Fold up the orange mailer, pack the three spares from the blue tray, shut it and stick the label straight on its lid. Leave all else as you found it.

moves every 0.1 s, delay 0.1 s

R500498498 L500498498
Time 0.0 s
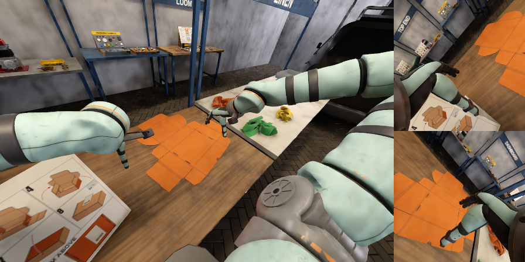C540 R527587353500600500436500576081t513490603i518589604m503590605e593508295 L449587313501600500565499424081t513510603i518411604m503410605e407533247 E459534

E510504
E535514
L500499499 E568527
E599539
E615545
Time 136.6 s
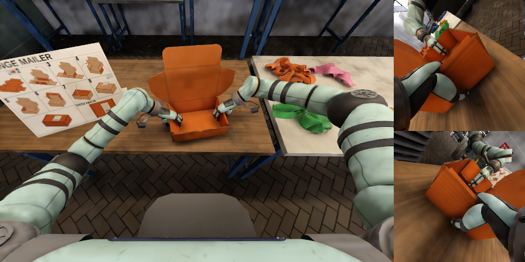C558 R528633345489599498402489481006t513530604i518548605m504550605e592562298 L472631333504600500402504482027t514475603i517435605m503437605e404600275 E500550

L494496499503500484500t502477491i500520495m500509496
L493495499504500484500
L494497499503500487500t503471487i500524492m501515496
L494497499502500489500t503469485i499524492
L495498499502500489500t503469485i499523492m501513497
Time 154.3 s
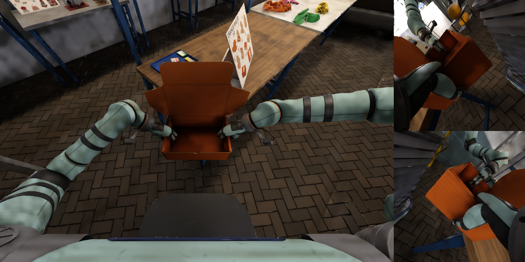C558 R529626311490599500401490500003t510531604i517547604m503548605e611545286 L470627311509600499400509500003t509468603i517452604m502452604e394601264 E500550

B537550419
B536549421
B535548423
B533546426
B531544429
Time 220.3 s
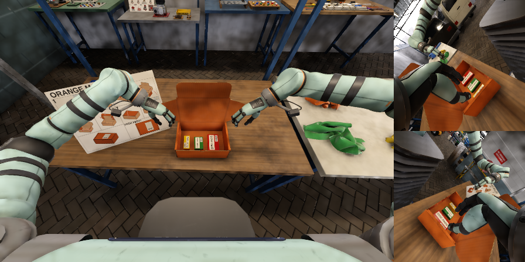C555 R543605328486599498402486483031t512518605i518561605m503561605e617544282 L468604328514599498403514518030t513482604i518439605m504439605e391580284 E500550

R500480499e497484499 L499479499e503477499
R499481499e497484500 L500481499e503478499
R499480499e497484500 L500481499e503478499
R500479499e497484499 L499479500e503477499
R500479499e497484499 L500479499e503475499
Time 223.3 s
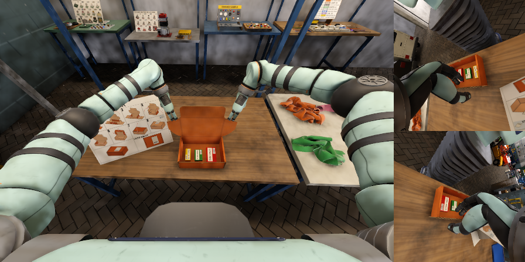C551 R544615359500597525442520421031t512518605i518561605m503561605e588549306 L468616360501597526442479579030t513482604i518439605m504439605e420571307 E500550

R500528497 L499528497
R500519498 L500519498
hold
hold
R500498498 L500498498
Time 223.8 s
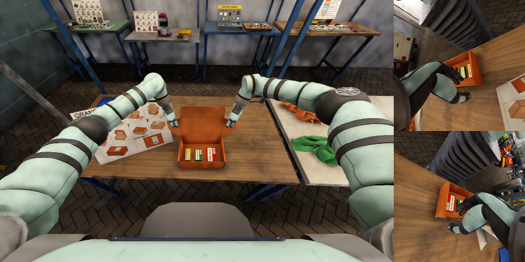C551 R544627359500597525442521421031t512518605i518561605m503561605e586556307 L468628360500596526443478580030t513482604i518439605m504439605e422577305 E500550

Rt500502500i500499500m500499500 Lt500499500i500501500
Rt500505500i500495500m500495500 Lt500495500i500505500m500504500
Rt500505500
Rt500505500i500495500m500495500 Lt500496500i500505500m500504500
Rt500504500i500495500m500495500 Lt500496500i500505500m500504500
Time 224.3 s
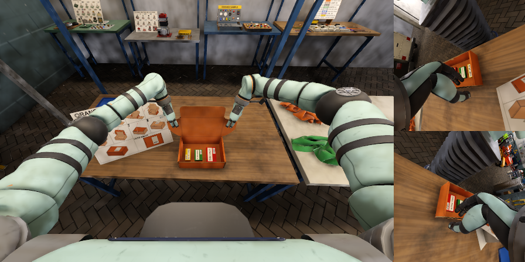C551 R544627359500597525442521421024t513521605i518557605m503558605e586556307 L468627360500596527443478579024t513479604i518443605m504442605e422577305 E500550

Rt500504500i500495500m500495500 Lt500496500i500505500m500504500
Rt500504500i500495500m500495500 Li500505500m500504500
Rt500504500i500495500m500495500 Lt500497500i500505500m500504500
Rt500505500i500495500m500495500 Lt500496500i500505500m500504500
Rt500500499i500494500m500500499 Li500505500m500504500
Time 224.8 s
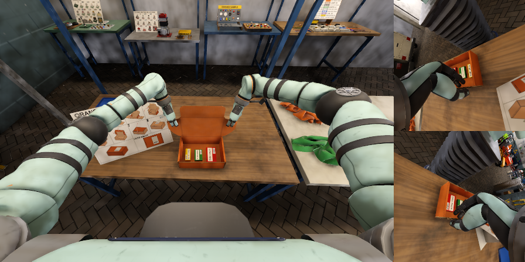C551 R544627359500597525442521421011t513527605i518550606m503552606e586556307 L468627360500596527443478579013t513474604i518450605m504448605e422577305 E500550

Ri500494500m500500499 Lt500501500i500505500m500502500
Rt500502500i500495500m500498499 Li500506500m499500500
Rt501510498i500495498m500495499 Lt500493498i500503498m500502499
Rt502518495i499492495m500493498 Lt501485495i499507496m500505498
Rt503521492i499491494m500491496 Lt502478492i499509494m500507497
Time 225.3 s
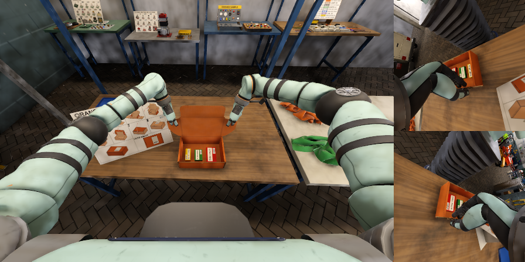C551 R544627359500597525442521421006t512528605i518542605m503551606e586556307 L468627360500596527443478579008t513474604i518458605m503449605e422577305 E500550

R499498496501505501500t502519492 L500498496500495498500t502482493m500508496
R499498492501511503500i499491496m501490496 L501498491500488497500m500508496
R497498487500515504500m501490496 L502498488500485496500
R496498486500517505500 L504498486500483495500t503484494
R494498486500518505500i500492496 L506498486500482495500
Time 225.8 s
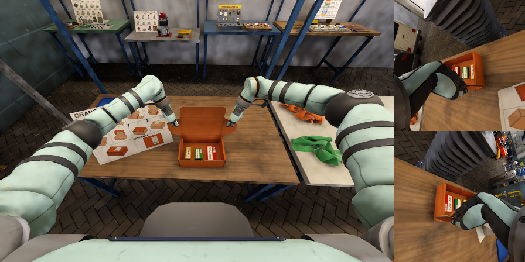C551 R544627356501597526431519430001t512531604i517541604m504549605e592556304 L468627357500596526432481570002t512469603i517459603m503450605e416580302 E500550

R491498487500518505500 L507498487500482495500
R490498489500518505500 L509498489500482494500
R489498490500518505500t502518493m500495498 L511498490500483494500
R488498491500518505500 L512499492500483495500t502483493i500509496m501502499
R487498493500517506500 L513499493500482495500
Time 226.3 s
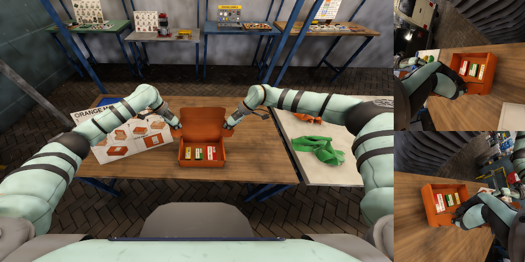C551 R540627351501597526410513458000t513532604i517542604m504545604e602558298 L472627351500596526411488544000t513469604i517459603m503455603e407585296 E500550

R487498495500517506500 L513498494500482495500
R486498496500517505500i499489495m500499499 L513498496500483495500t499484494m500502500
R486498498500517505500 L513499498501483495500
R487498499500516504500t499516493i499489495m500499499 L513499500501484495500
R489499501501515504500 L512499501500485495500
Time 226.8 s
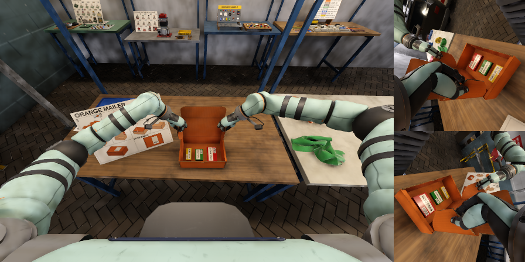C551 R533627349501597525401503489000t515532604i518543605m503543603e605559296 L479627349499596526401496512000t515469604i521459604m504456603e405589292 E500550

R489499503501515504500t498515494i499490495 L511499502500485496500t499484494i496508496
R495498500500507502500t499507498i500495498 L505499501500493498500t499493498i498504499
R503496497500496500500t499500500i501500500m500501500 L496498498500504501500t499500500i501500500
R510481495500494499500t500499500i500501500m500502500 L489483496501506502500t500501500i501500499m500499500
R514461495t499499500i500502500m500503501 L487463495t500501499i501499499m500497500
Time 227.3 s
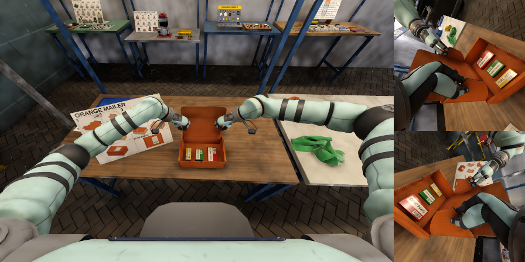C551 R530627350500597526400499505000t516531604i518544605m503543602e605559296 L482627350500597526400501496000t515470604i521458604m504457603e405591291 E500550

R517455495497501500500t500499500i500503500m500503501 L488453496499498499500t500501499i501497499m500496500
R521462495492505502500t499496500i500507500m500506501 L491454498497492497500t499504500i501492501m500494501
R524475497488509505500t499490500i500512500m500512501 L495465501496488495500t499510501i500486502m500488502
R524488500486510506500t498485500i500516500m500516501 L499476504495485494500t498510501i498485502m500487502
R523495501485510507500t499482500i500519500m500517501 L500481506495484494500i497489501
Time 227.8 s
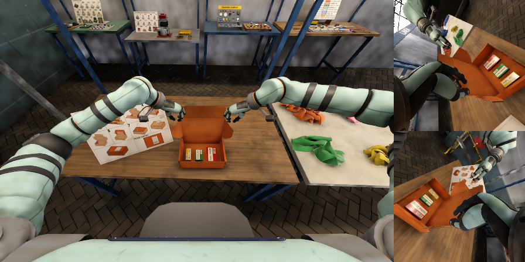C551 R540609348498599516401496511012t514526604i518551605m503550604e613550290 L477607349501597524401504487013t515475604i522451604m504450603e399580294 E500550

R524497500486510507500t499487500m500514501 L500483505496484493500i497494500m500495501
R523497499487510508500i500508500 L500484504497484493500
R523497498487510509500 L500483503497484493500i498499500
R516497498491506506500m500502500 L500483502498484492500e500501500
R506498499497502502500 L500484503498485492500m500499500
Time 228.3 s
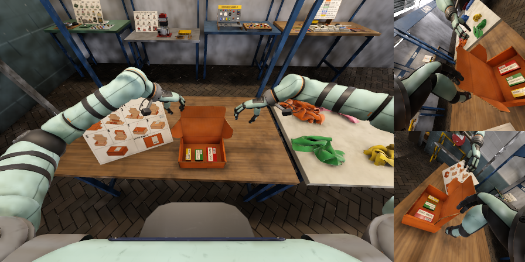C551 R552607347483598491406487532048t513509604i518570605m503569605e617552284 L478598352508598517411514457030t513482605i519439605m504440605e397576294 E500550

R501499499499501500500 L501486504499484492500
L503487504500484493500
L507490503501483494500
L510492503501483495500
L513495502502483496500
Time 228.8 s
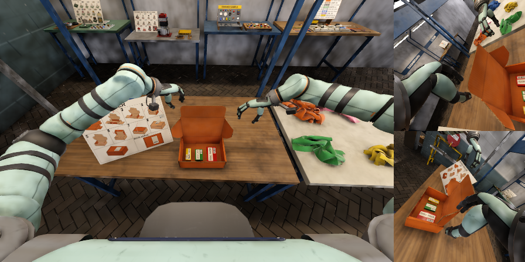C551 R554607347481597488407486535049t513508604i518570605m503570605e618552283 L480591354515597519431524432031t513483605i518439605m504439605e397577294 E500550

L515499502503483498500
L518501503503482498500
L519501503503482498500
L519502503503482499500
L519502502503482499500
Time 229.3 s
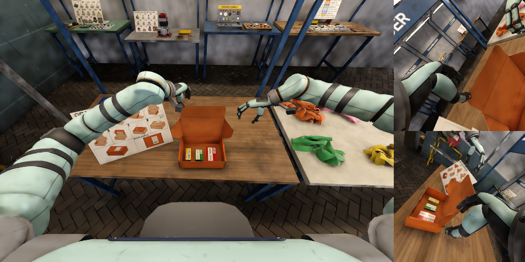C551 R554607347481597488407486535049t513508604i518570605m503570605e618552284 L488590357513595527458530414031t513483605i518439605m504439605e408581299 E500550

L519502502503482499500
L518502503503483499500
L517501502503484500500
L516502501503485500500
L512501501502489500500
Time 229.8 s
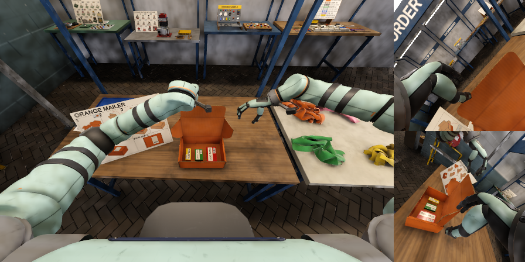C551 R553607347481597488407486535049t513508604i518570605m503570605e617552284 L498592359504594535488535407031t513483605i518439605m504439605e426586303 E500550

L506500500501493500500
R498498499 L501499499
hold
hold
L499499499
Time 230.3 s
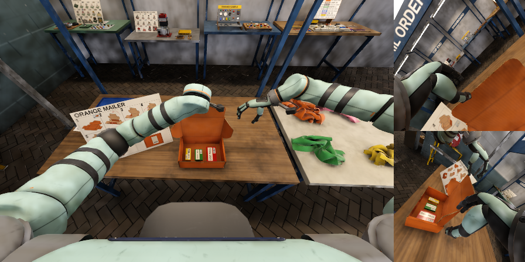C551 R553607347481597488407486535049t513508604i518570605m503570605e617552284 L502593360500593537500537407031t513483605i518439605m504439605e434588303 E500550

hold
hold
hold
hold
hold
L499507498507499500500
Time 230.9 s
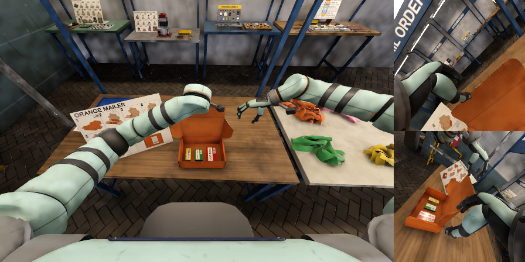C551 R553607347481597488407486535049t513508604i518570605m503570605e617552284 L502593360500593537499537407031t513483605i518439605m504439605e434588303 E500550

L500516497513499500500
L501521496515500500500
R498498498 L500520496514500500500e490506495
L499512497509500500500e493502498
Le498500499
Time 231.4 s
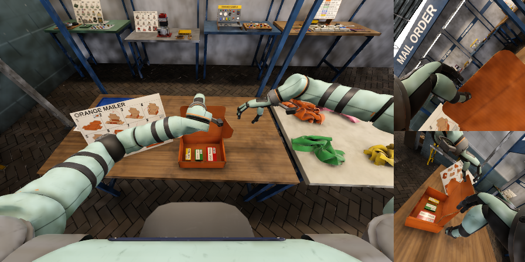C551 R553607347481597488407486535049t513508604i518570605m503570605e617552284 L503601360499584555500555416031t513483605i518439605m504439605e431591300 E500550

hold
R499499499 Lt500496500i500502500m500503500
R499499499 L499499499t500494500i500504500m500505500
Li500504500
Lt499495500i500504500m500505500
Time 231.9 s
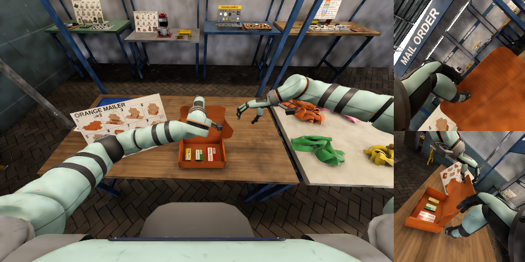C551 R553607347481597488407486535049t513508604i518570605m503570605e617552284 L503603360499582557500557418026t513480605i518441605m504441605e430592300 E500550

Lt499495500i500504500m500505500
Li500504500m500505500
Lt500495500i500504500m500505500
Lt500495500i500505500m500505500
Lt500495500i500505500m500505500
